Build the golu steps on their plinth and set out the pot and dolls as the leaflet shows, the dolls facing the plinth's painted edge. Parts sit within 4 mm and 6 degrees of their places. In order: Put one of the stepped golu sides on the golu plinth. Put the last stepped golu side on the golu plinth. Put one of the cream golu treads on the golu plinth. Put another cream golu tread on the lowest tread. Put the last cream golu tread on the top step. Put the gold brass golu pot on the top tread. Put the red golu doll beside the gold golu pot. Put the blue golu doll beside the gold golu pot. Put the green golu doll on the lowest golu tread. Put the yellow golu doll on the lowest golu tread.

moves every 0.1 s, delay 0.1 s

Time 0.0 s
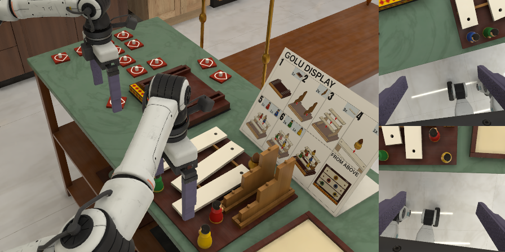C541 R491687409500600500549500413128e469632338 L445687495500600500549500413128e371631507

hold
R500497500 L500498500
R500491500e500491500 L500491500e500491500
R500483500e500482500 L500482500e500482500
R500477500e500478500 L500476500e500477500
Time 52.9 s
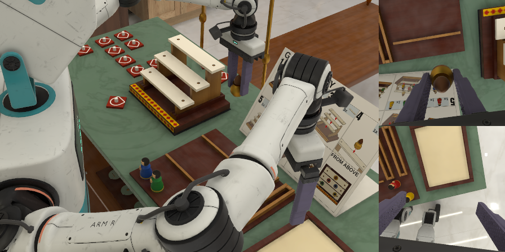C541 R544666393500600501523501403128e504611331 L531694519500600500440500580041e455621525

L475498558e475508521
L475497557501501500500
L474497557
L474497557
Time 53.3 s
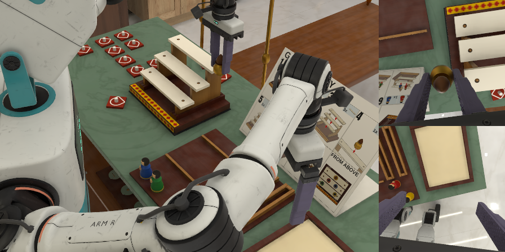C541 R544667393500600501523500403128e504611331 L518693547500600500441500581041e444624533

L475497557
L476497554
L478498549
L482498539
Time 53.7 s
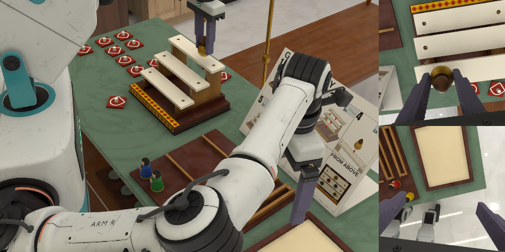C541 R544666393500600500523500403128e504611331 L509692568500600499441501581041e441627536

L488498528501501500500
L494499514
hold
hold
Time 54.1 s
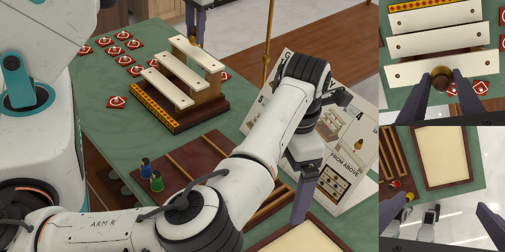C541 R544666393500600500523500403128e504611331 L504691578500600500442500581041e442629536

L501511500
L501521500
L500521500
L500513500
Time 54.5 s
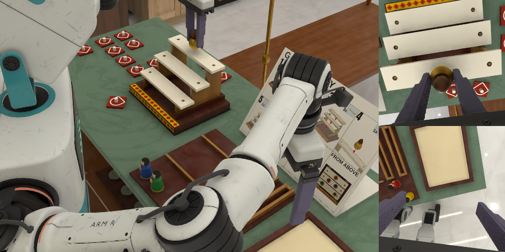C541 R544666393500600500523500403128e504611331 L504698578500600500442500581041e441631536

L500506499
hold
hold
hold
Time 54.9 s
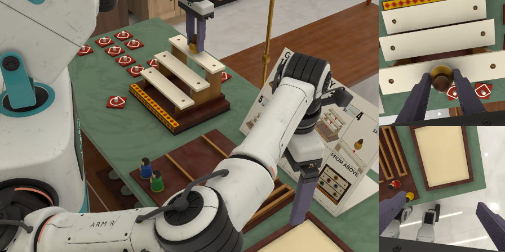C541 R544666393500600500523500403128e504611331 L504699578500600500442500581041e441631537

L500503500499500500513
hold
hold
hold
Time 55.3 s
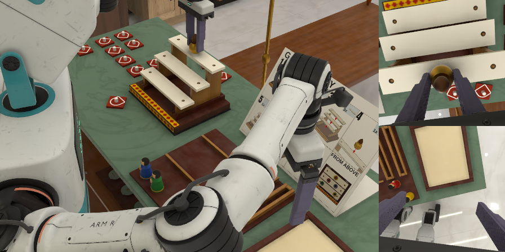C541 R544667393500600500523500403128e504611331 L504699578500600500442500581054e441632537

hold
hold
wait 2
L500482501
L500464499
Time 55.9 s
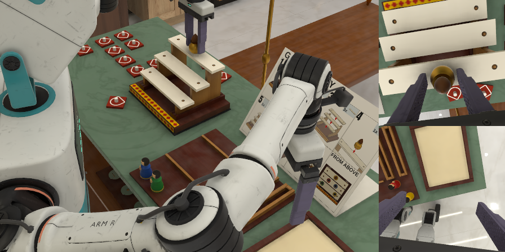C541 R544666393500600500523500403128e504611331 L504697578500600500442501581054e442631536

L501454487500499500500e499477495
L502456474500499501497
L503474459500498501500
L504494448500497500500
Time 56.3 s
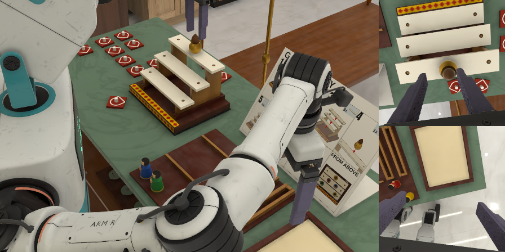C541 R544666393500600500523500403128e504611331 L505680570500600500441500581054e438622535

L504508442500497500500
L505515439499497500500
L505520438e497499501
L505521438498498500496e503497498
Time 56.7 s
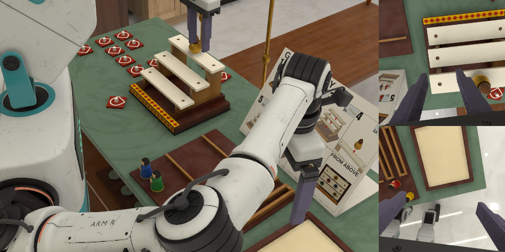C541 R544666393500600500523500403128e504611331 L507684545501600501437499578051e432621537

L505521438499497500500
L506522439499497500500
L506522439499497500500
L505521438499497500497
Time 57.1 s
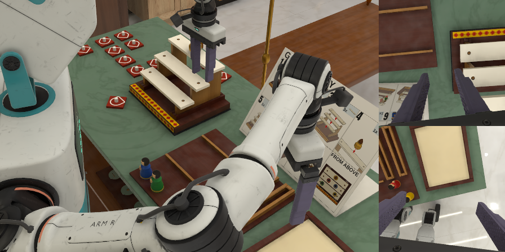C541 R544666393500600500523500403128e504611331 L510693519500600501434499575047e438620535

L505521439499497500500e525495485
L505521439498497500500e529495481
L505521439e531496478
L505521439499498500497
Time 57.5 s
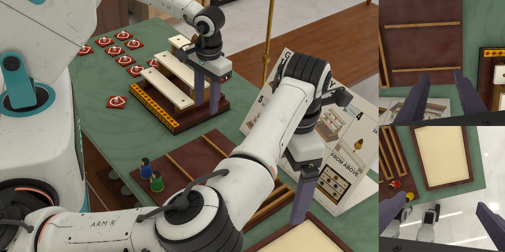C541 R544666393500600500523500403128e504611331 L513703489500600500431500572044e450618527

L506520439499497500500
L505520439499497500500
L505520440500497499500
L505520440500498499500
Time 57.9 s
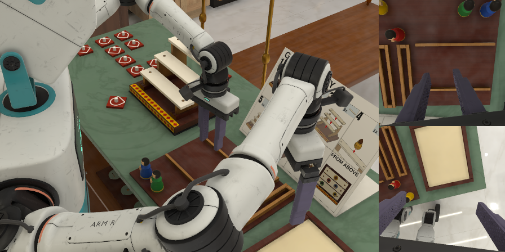C541 R544666393500600500523500403128e504611331 L515712463500600501428499569041e466619512

L505519443499498500500
L505517450499498500497
L504513461499498499500
L502509473
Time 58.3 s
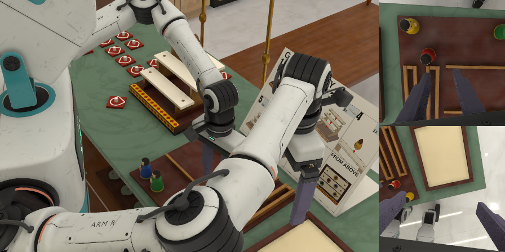C541 R544667393500600500523500403128e504611331 L517719443499600501426499567041e477623497

L501504486
hold
L500500500
hold
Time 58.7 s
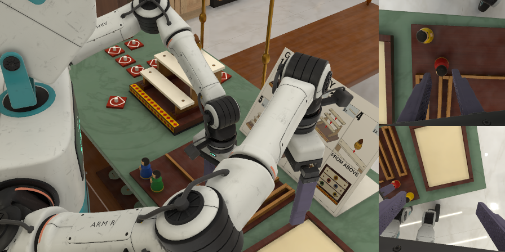C541 R544666393500600500523500403128e504611331 L518721437500600500425500567038e478623494

hold
hold
L501512501e502503497
L502523501
L502526500
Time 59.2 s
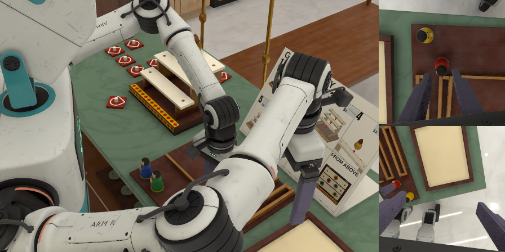C541 R544666393500600500523500403128e504611331 L518724438500600500425500567038e479625493

L501522500
L500513500
hold
L500500500
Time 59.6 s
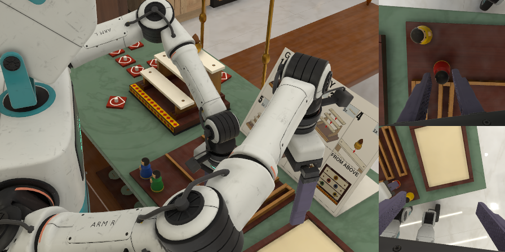C541 R544666393500600500523500403128e504611331 L518732438500600500426500567038e480629492

L500500500500500500462
hold
hold
hold
hold
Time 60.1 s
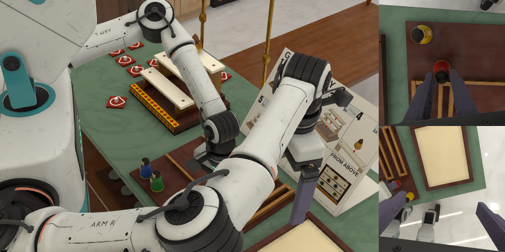C541 R544666393500600500523500403128e504611331 L518732438500600500425500567022e480629492

hold
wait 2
L499482501
L499464503500502500500
L497453514500508500500
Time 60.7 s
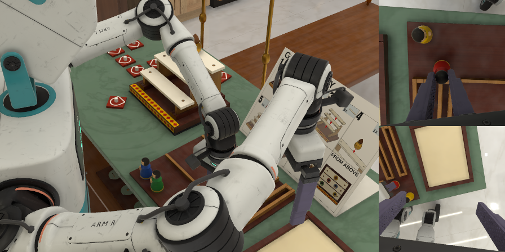C541 R544667393500600500523500403128e504611331 L518724438501600500426501568022e479625494

L494453528500516501500
L491460542500524501500
L488471551500530501500
L488481557500533500500
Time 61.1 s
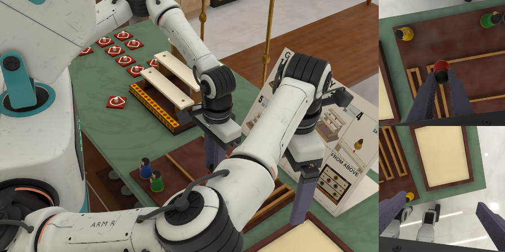C541 R544666393500600501523501403128e504612331 L513706458501600499458501591022e467618510

L488488559501534500500e465502542
L487492560501535501500e464505538
L486495561501536501500e463508535
L487495561501536500500
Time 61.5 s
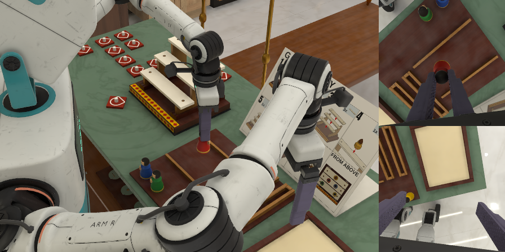C541 R544666393500600501523501403128e504611331 L508703484501600499510501600022e451620528

L487495561501536500500
L487495560501536501500
L487495561501535500500
L487495561500535500500
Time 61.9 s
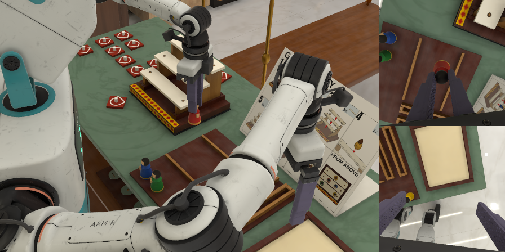C541 R544667393500600501523501403128e504611331 L501700510501600499559500581022e434627539

L487495561501536500500e469511512
L487495560501536500500e474507508
L488494560501536500500
L488495561501536501500
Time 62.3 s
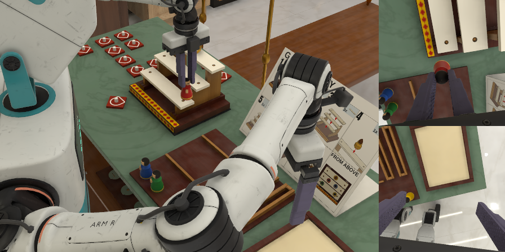C541 R544666393500600501523501403128e504612331 L495698537501600499592500539022e421631543

L487495561501536500500
L487495561501536500500
L488495560501536500500
L489495555501533500500
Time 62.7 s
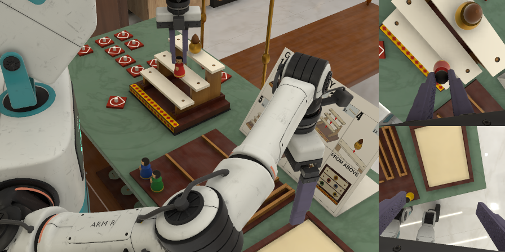C541 R544666393500600501523500403128e504612331 L490696560500600498600499493022e417634544

L490495548502529500500e505495499
L494496537502522500500
L497497525502515500500
L499499512501508500500
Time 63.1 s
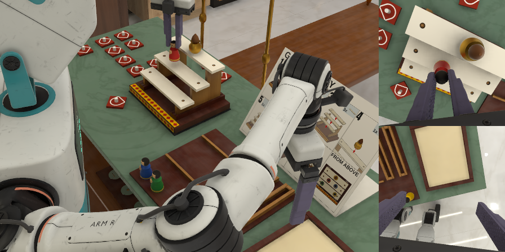C541 R544666393500600500523500403128e504611331 L486695576500600499592500460022e419633544

L501499504
hold
hold
L501510499
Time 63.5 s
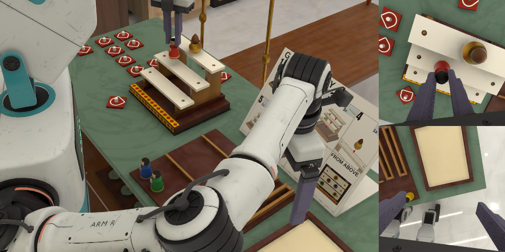C541 R544666393500600500523500403128e504611331 L486695577500600500591500458022e419633543

L501519499
L500518499
L500512499
L500506499
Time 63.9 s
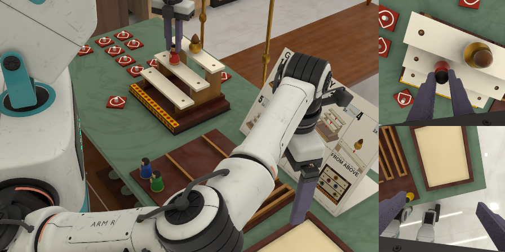C541 R544666393500600500523500403128e504611331 L486701577500600500591500458022e419635544

hold
hold
L499503500499500500516
hold
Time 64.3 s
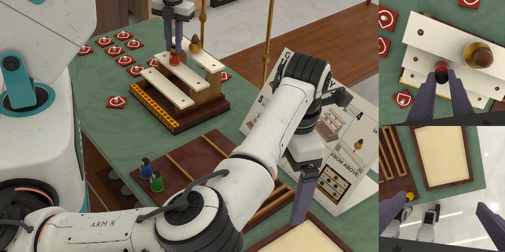C541 R544666393500600500523500403128e504611331 L486701577500600500591500458022e419635544

hold
hold
L500500500500500500500
hold
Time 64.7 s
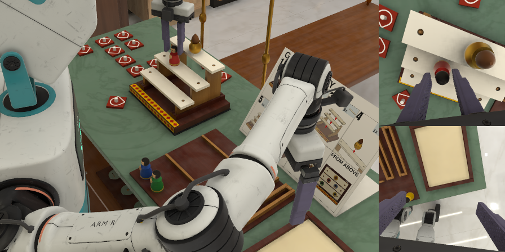C541 R544667393500600500523500403128e504612331 L486702577500600499591500458038e419635544

hold
hold
L500485495500501500500
L498473487499502501500
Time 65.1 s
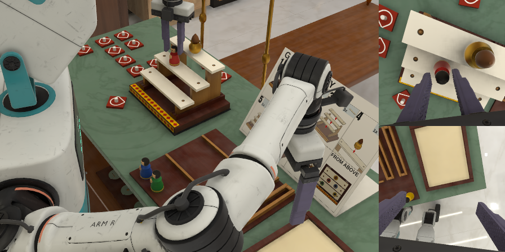C541 R544666393500600500523500403128e504611331 L486700576500600499591500458038e418635544

L494481467498506501500
L490499447497510502500
L488511438496511503500
L488516437496512503500
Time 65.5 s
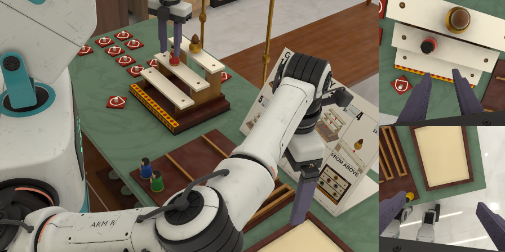C541 R544666393500600500523500403128e504611331 L483697556497600496585500447038e411637545

L488518437496512503500
L489519438495511503500e497501500
L489520438495511503500
L488520437496511503500
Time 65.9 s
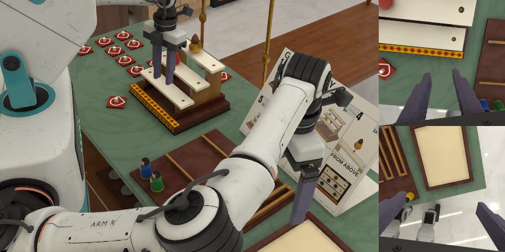C541 R544666393500600500523500403128e504611331 L478706526492599492573501431038e409638545

L488520437496511503500
L489519438496512503500
L488519438496512504500e526493497
L488519438496511504500e532491495
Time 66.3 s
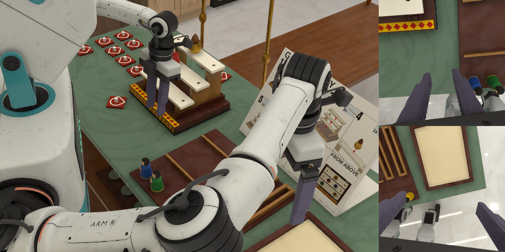C541 R544667393500600500523500403128e504612331 L473713503486599490561501421038e417637544

L489518440496511504500e537493493
L489518445496510503500e540496489
L492514456497508502500e533497490
L494510469498505502500e526499491
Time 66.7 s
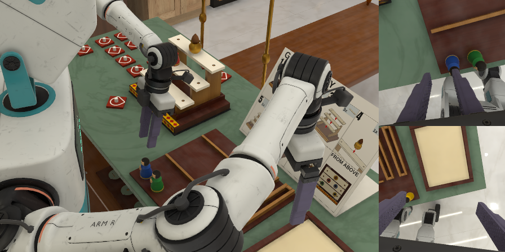C541 R544667393500600500523500403128e504611331 L469720479480597490548501412038e433634540

L497505483
L499502494499501500500
hold
L500500500499500500500
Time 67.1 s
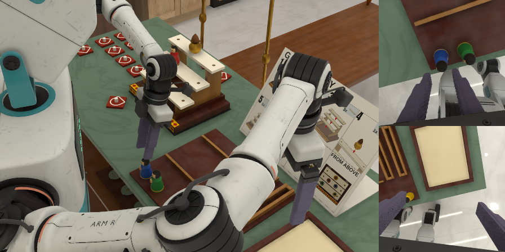C541 R544666393500600500523500403128e504611331 L468721476479597489547500412038e437634539

hold
L501502500
L500511500
L500521499
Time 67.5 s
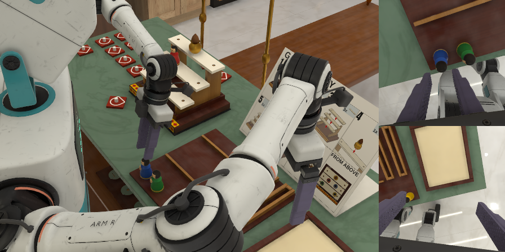C541 R544666393500600500523500403128e504611331 L468724476479597488547500412038e437635539

L500524499
L500521500
L500512500
L500504500
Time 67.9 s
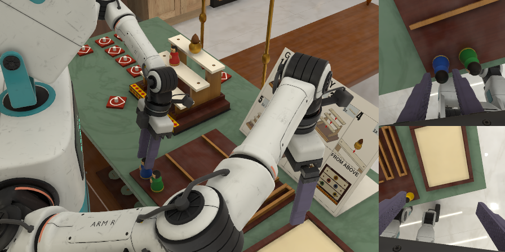C541 R544666393500600500523500403128e504611331 L468732476479597488547500412038e440639538

hold
L500500500500500500462
hold
hold
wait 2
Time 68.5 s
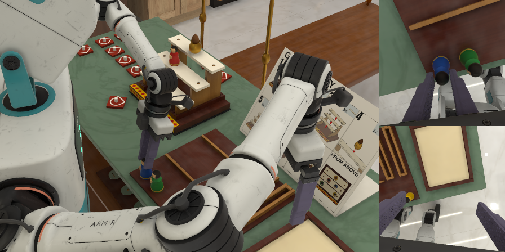C541 R544666393500600500523500403128e504611331 L469732476479597488547500412022e440639538

hold
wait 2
L501484501
L502468506500499500500e488486503
L507462521500496500500e477486507
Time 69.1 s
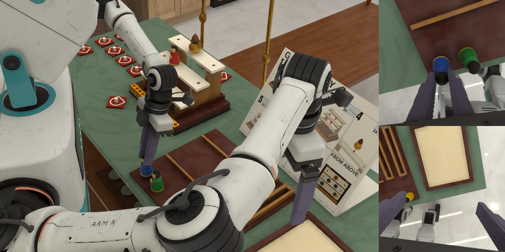C541 R544667393500600500523500403128e504611331 L469725477479597488548500412022e437636539

L512465536500493500500e470492509
L516471547500491501500
L518478551501490501500
L519482553501489500500
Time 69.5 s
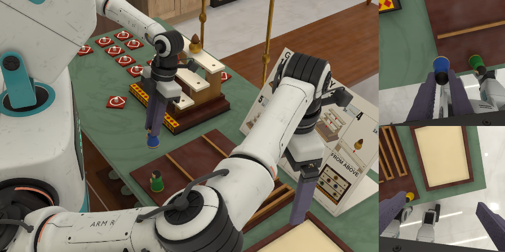C541 R544666393500600500523500403128e504611331 L475712495481597485559499419022e424634543

L520484554501489500500
L520486555501489500500
L520487556501489500500e501495499
L520487556501489500500
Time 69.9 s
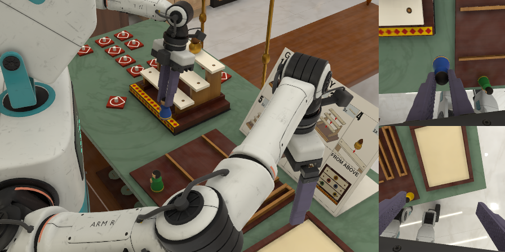C541 R544667393500600500523500403128e504611331 L483705519483597481571499430022e421634543

L520486555501490500500
L520486555502490500500
L520487555502489500500
L519488552501489500500
